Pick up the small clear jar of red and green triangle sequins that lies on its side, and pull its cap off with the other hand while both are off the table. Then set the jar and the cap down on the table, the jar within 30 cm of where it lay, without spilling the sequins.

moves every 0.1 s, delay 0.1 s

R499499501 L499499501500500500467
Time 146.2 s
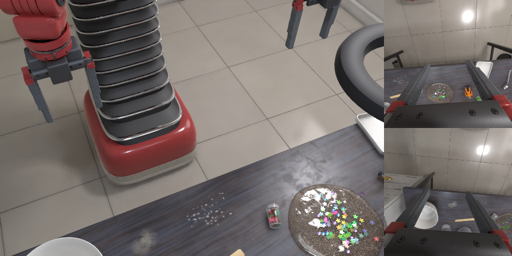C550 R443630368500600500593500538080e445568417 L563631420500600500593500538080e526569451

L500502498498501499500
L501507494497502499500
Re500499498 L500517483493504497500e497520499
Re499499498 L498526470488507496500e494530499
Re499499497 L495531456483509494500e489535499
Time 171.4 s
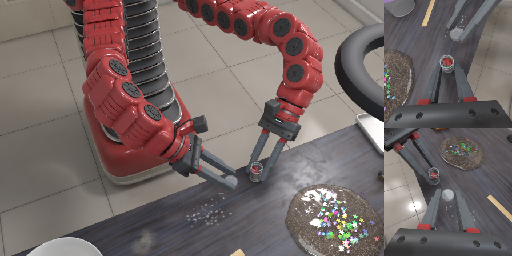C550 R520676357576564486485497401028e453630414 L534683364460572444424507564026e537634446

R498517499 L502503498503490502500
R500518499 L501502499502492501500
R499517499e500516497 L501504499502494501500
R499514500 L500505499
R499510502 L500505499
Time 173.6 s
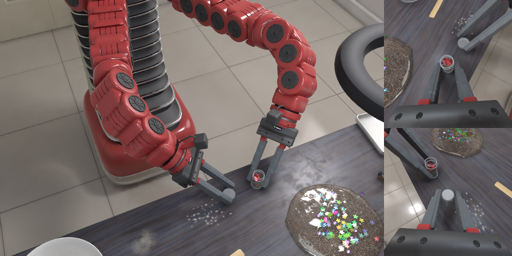C550 R520687356574565482476500403031e454636416 L535687362465573442415501553028e533634445

R500499501
L499498501
R498497502500500500533 L500496503500500500533
R494494503 L502492506
R486486504 L505484512
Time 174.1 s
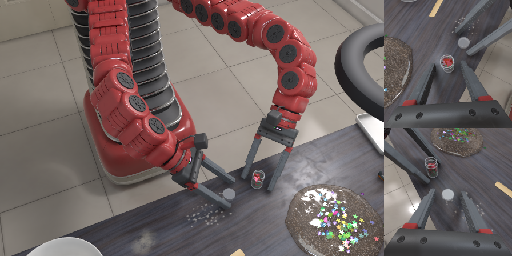C550 R520687356574565482476500403062e454636416 L535687362465573442415501553062e533634445

R477476506 L508472519
R470465507 L511461524e504488512
R467458508 L513454526e507483515
R470459508 L512457524500500500500e509481512
R477466506e486490502 L510464519e507484507
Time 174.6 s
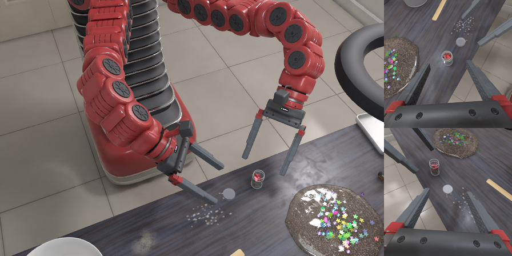C550 R511678358574565481476500403080e450632420 L539676369465573442415502553080e534631450

R485475504e490494499 L506476512e505485505
L503488508e504492502
L500494503
hold
hold
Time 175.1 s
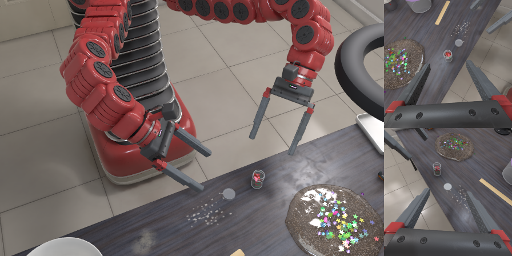C550 R505669360574565482476500403080e446630421 L542667374465573442415502553080e536626453

hold
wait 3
R500499500
hold
hold
hold
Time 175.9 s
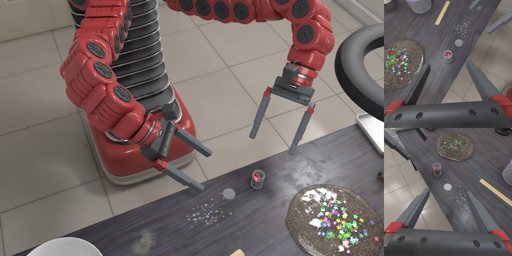C550 R505669360574565482476500403080e446630421 L542667374465573442415502553080e536626453

hold
hold
hold
hold
hold
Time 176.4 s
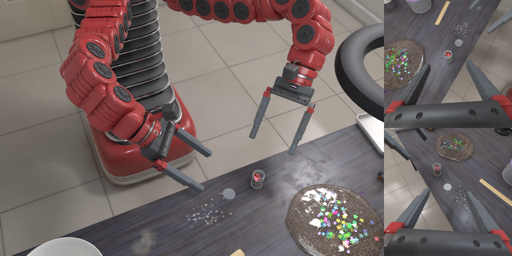C550 R505669359574565482476500403080e446630421 L542667374465573442415502553080e536626452

hold
hold
hold
hold
hold
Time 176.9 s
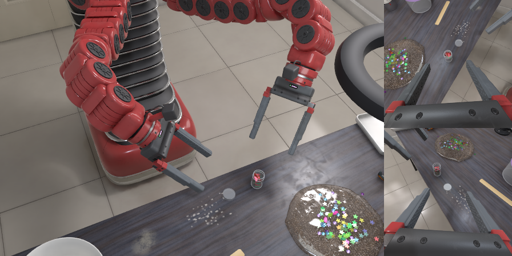C550 R505669359574565482476500403080e446630421 L542667374465573442415502553080e536626452

done
